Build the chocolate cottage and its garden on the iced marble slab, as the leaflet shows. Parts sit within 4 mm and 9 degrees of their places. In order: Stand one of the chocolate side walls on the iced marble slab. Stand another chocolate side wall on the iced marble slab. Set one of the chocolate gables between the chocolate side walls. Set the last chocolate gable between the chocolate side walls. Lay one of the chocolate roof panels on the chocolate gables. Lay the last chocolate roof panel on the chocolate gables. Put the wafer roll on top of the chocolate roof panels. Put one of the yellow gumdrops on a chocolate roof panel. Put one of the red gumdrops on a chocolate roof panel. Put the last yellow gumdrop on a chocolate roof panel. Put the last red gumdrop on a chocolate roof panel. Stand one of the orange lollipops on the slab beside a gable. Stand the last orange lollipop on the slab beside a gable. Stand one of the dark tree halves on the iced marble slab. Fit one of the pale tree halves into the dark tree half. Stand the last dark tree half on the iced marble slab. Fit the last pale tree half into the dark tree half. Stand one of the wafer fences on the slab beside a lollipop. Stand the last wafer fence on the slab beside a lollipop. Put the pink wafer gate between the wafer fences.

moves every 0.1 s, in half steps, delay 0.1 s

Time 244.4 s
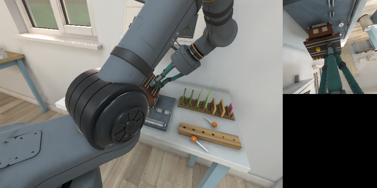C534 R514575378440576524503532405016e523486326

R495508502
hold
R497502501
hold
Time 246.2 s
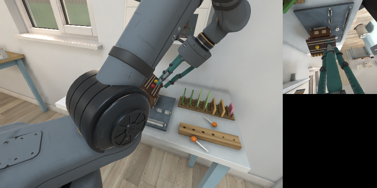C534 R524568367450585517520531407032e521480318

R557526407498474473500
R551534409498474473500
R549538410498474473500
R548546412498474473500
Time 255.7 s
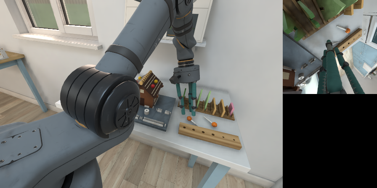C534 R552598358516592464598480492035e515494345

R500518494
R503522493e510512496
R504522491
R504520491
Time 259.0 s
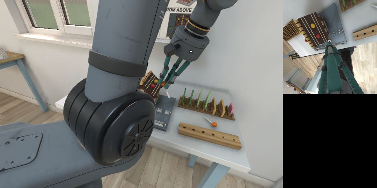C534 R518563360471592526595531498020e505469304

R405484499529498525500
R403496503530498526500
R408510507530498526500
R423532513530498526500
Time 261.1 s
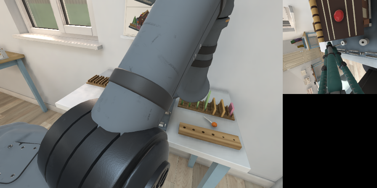C534 R487583368440551562576562522020e523487311

R500510500
R500506500
R499506502
R500506504
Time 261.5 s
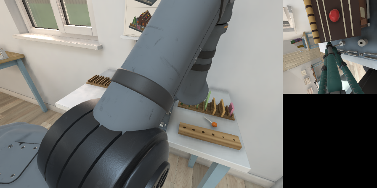C534 R487585368440551562575562522020e524489312

R500506504
R500506500
hold
hold
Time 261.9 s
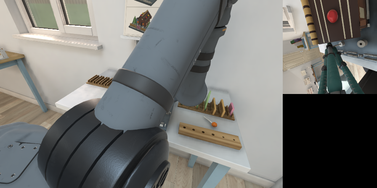C534 R486586368440551562576562522020e524490313

hold
R501508498
R501514498
R500514500
R500512500
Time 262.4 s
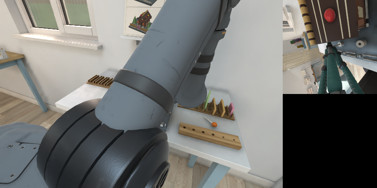C534 R487588368440551562575562522020e525492314

R500508500
R500504500
R500502500
hold
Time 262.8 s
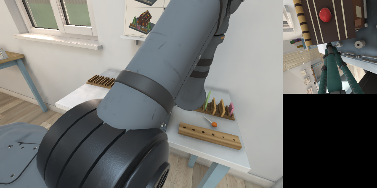C534 R487590368440551562575562522020e526493315

hold
R500502500498500499515
R500502500498500499510
R500502500500500500500
hold
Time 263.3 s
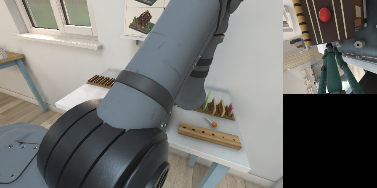C534 R487590368440551562576562522029e526493315

hold
hold
hold
hold
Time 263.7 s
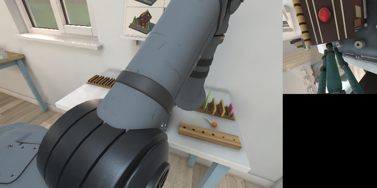C534 R487590368440551562575562522030e526494315

R508492492500500500505
R516484483
R525472471496504500500
R531460463489510500500
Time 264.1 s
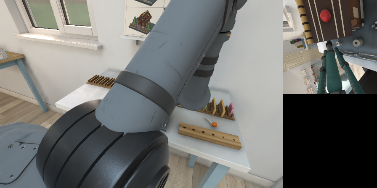C534 R489587365441551562576562521035e526492312

R549456456483514499500
R568458453478518501500
R585472458476520501500
R595486464476520501500
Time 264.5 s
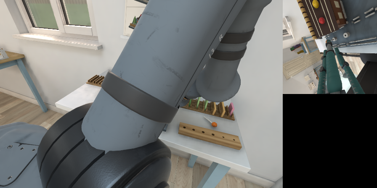C534 R501578356448560561577564503035e523480298

R601498471476518501500
R604504474474520500500
R603512478474520500500
R603516482476520501500
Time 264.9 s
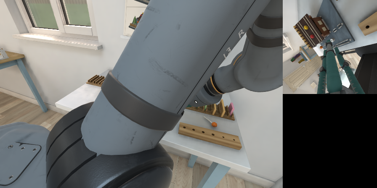C534 R523578349457571556576562480035e525477290

R604520485477520499500
R606522486475522498500
R602524489475522498500
R602528489475522498500
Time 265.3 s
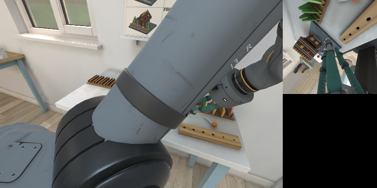C534 R546582346464580548571557458035e532482291

R602530489475522498500
R600532490475520498500
R597536491475520498500
R591540495477520497500
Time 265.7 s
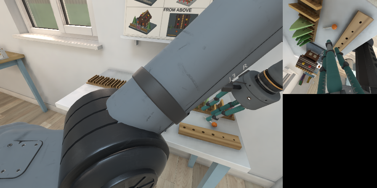C534 R568588343471588537563547438035e542491295

R565542499486514496500
R538538503493508497500
R516526503
R505516504
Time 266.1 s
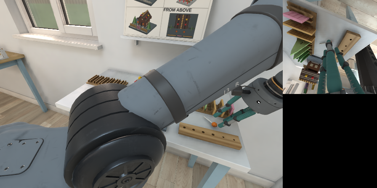C534 R580596343474592530557540428035e549503300

R500510504
R498506504
hold
hold
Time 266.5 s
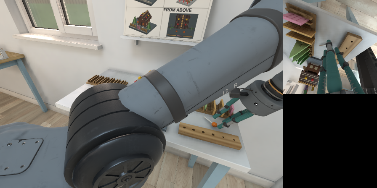C534 R580598343475592530557539428035e550504301

R500500500
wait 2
R497506501
R495512502
R493518506
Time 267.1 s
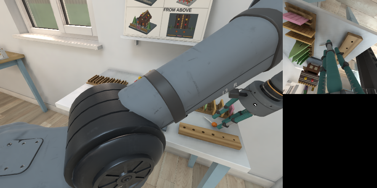C534 R580599344475592530557539428035e550504301

R494522508
R494522508
R495518507
hold
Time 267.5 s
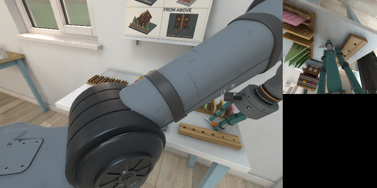C534 R578604345475592530557539428035e550506302

hold
R500500500
hold
R500500500500500500481
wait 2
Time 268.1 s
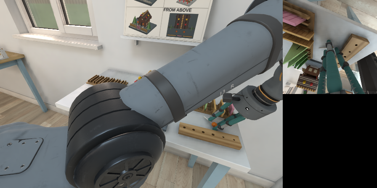C534 R578604345475592530557539428034e550506303

hold
hold
hold
hold
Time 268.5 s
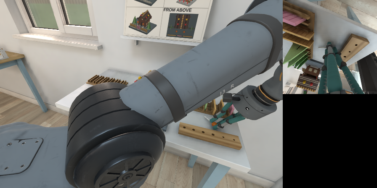C534 R578604345475592530557539428020e550506303

hold
R500488500499502502500
R500474500497504503500
R498462499492510508500
R494456500490518513500
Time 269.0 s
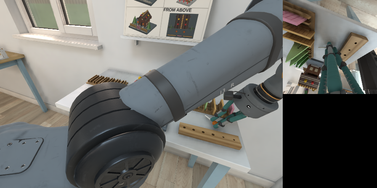C534 R578602345475592530556539427020e549505303

R492452499486524518500
R487450499485526520500
R482450501484528522500
R478450500484528522500
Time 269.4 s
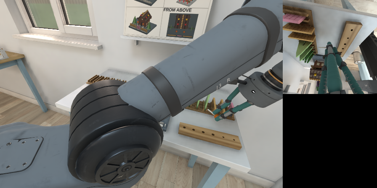C534 R577591345469591526538537415020e549504304

R474452500484526522500
R471454503484526522500
R466458503484526522500
R462460503485526520500
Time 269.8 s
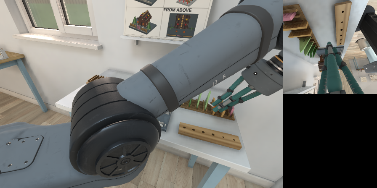C534 R571580345460589523513530406020e548503306

R458464502485526520500
R456466501484526522500
R455470503484526522500
R453472504484526522500
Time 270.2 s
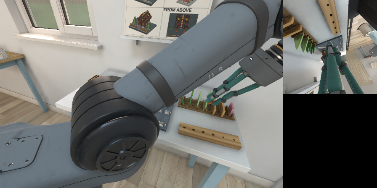C534 R563572346451585522489519402020e545499306

R449474502485526520500
R449476502483526519500
R448478504483528521500
R448480504484526522500
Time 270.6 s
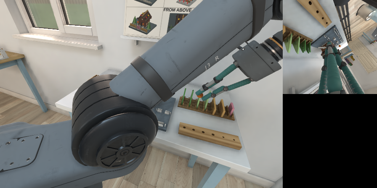C534 R550565347443579523465502406020e540491307

R449482502485526520500
R448484504485526520500e480476490
R446486505485526520500
R446488504484526522500
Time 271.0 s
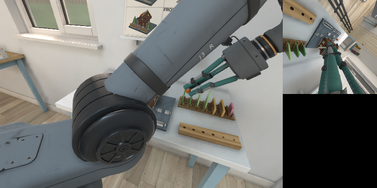C534 R539561348437573526447484417020e535485305

R448490506484526522500
R448492506485526520500
R447494508485526520500
R449496509485526520500
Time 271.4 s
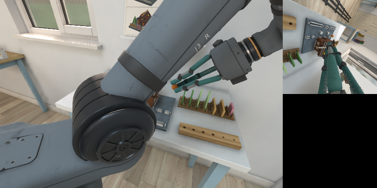C534 R528559349432567531436468430020e531482304

R448500511485526520500
R448506511483528519500
R452514512483526519500
R455520514485526520500
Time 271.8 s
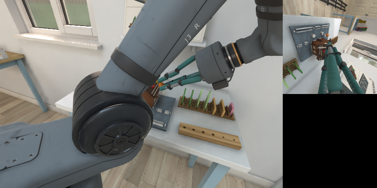C534 R517560351430561538429451449020e526478304

R463528517485526520500
R469536517483526519500
R475542518483526519500
R486546518484528517500
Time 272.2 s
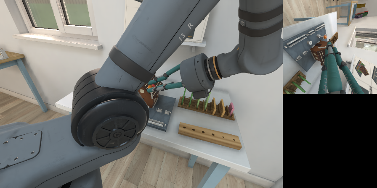C534 R508566354430554546430435470020e526479307

R493546517485526515500
R498544514487524514500
R501536513492514510500
R502530510
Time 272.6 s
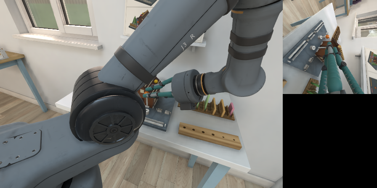C534 R506576358432550553436424491020e532485309

R503522508
R502512505
R501504503
hold
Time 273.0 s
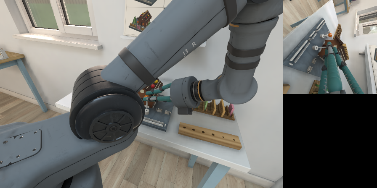C534 R506581360432550554437422494020e535489312

R502500501
hold
R500500500
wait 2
R501506503501502503500
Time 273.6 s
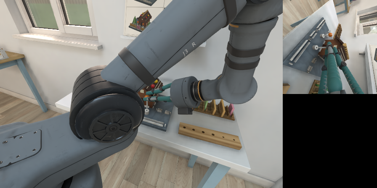C534 R506581360432550554437423494020e535489312

R505512504
R506512502501500503500
R502510501
R500506500
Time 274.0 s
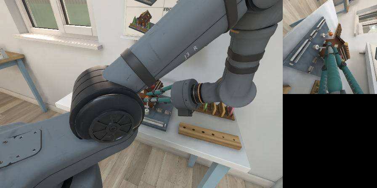C534 R507583361432549554439421493020e537492312

R498506499
R496506500
R496506500
R499506502
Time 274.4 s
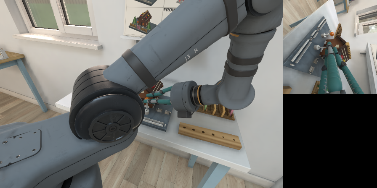C534 R506584361432549555439421493020e538493313

R502506501
hold
hold
hold
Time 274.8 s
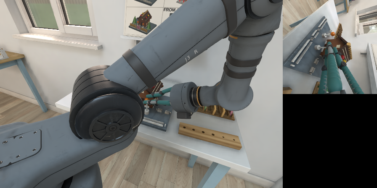C534 R506586361432549554439421493020e538494313

R501508498
R501516498
R502516501
R502512501
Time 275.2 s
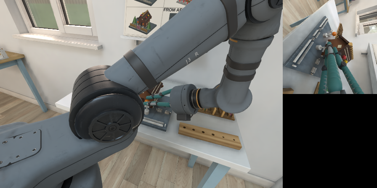C534 R506588360432549554439421493020e540495313

R500508500
R500506500
hold
hold
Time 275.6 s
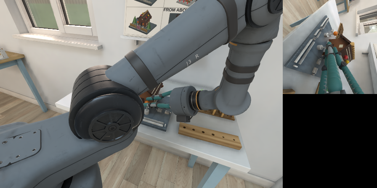C534 R507589361432548555439421493020e540497313

R500502500498500499514
R500502500498500499510
hold
hold
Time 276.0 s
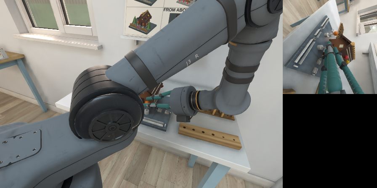C534 R507589361432549554439421494030e540497314

hold
hold
hold
hold
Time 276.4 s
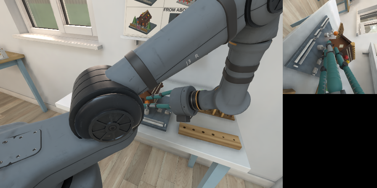C534 R507589361432549554439421494030e540497314

hold
hold
hold
hold
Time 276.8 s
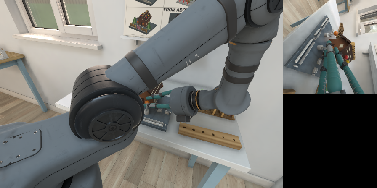C534 R507589361432549554439421494030e540497314

hold
R508494492
R518484484
R527472477499504497500
R533464473495512491500
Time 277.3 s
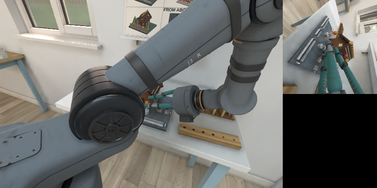C534 R510586358433550555438422495030e540494310

R544450473491520485500
R552438480489524485500
R556438495487526484500
R560440512488526482500
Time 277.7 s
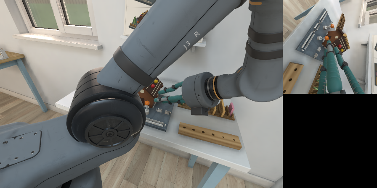C534 R520575353448560560430429510030e531482302

R561444530488526482500
R562450543488528482500
R559456555488528482500
R557464561488528482500
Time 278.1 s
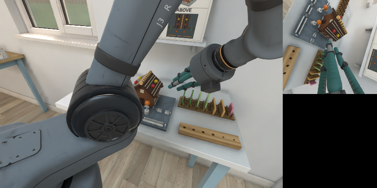C534 R533564361470572562425442532030e514471301

R556480567488528482500
R556502567489528480500
R553528566489528480500
R545550558489528480500
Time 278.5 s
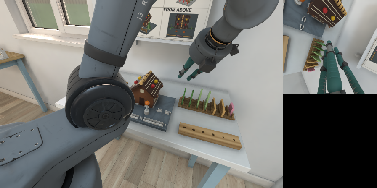C534 R547562377496581558428458554030e505470312

R534568547489528480500
R525574534489528480500
R515564521491520485500
R508550512493512491500
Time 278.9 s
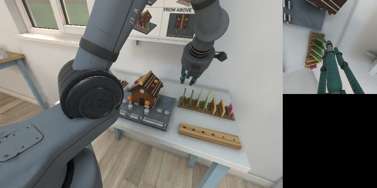C534 R552575385515585551434470569030e504473322

R505532504
R501516503499502497500
R501508503
R501506503
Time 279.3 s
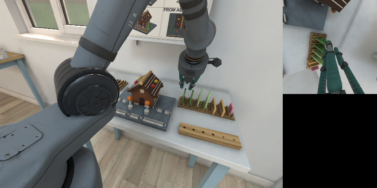C534 R553581386520585549436473572030e504476327

hold
hold
hold
R498506504500500500488
R501512507499500502500
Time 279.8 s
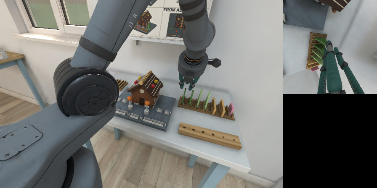C534 R554582386520585549436474572030e505476327

R505522513
R508528516
R506528516
R506520511
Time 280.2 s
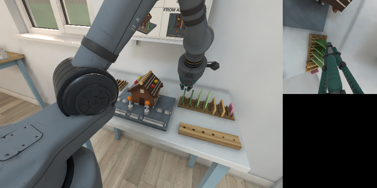C534 R555587390519585548436473572018e508481331

R504510506
hold
R500500500
hold
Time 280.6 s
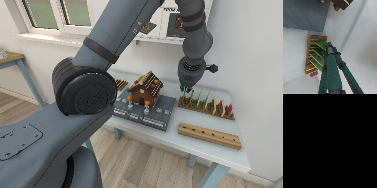C534 R555589391519585549436473572018e509482332

hold
R500500500500500500489
hold
hold
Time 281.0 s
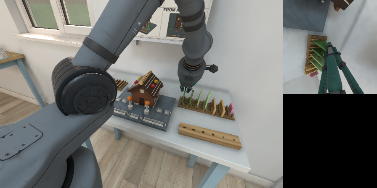C534 R555589391519585549436473572015e509482332

hold
hold
hold
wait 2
R500486500
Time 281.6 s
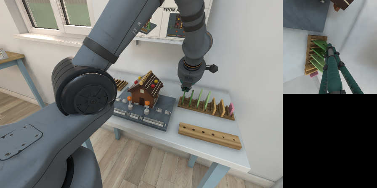C534 R555589391519585549436473572007e509482332

R500470500
R498454499
R498440499
R494420498
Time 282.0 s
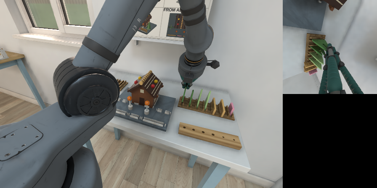C534 R555583391519585549436473572007e507478330

R486410492
R461424475
R435446459500498500500
R422468454500486500500
